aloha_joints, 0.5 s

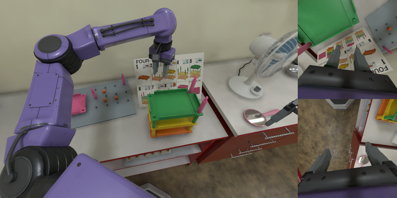R joints 154 56 50 117 89 112 -133, 400 -234 372, 0 0 -100, 56 83 0, 94. L joints 112 39 78 84 -36 -114 78, 562 198 303, 1 0 -100, 6 100 0, 38. Torso joints 831. Base. Head 27 51. Camera 118 34 691, 56 28 -78, 45 -89 0
[1.949, 0.682, 1.364, 1.461, -0.631, -1.997, 1.362, 0.40, 2.689, 0.974, 0.881, 2.042, 1.559, 1.959, -2.317, 1.00, 0.831, 0.000, 0.000, 0.000, 0.465, 0.891]

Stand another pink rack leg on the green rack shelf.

[1.884, 1.057, 1.347, 1.650, -0.775, -1.966, 1.165, 0.40, 2.691, 0.974, 0.881, 2.042, 1.558, 1.960, -2.318, 1.00, 0.831, 0.000, 0.000, 0.000, 0.465, 0.891]
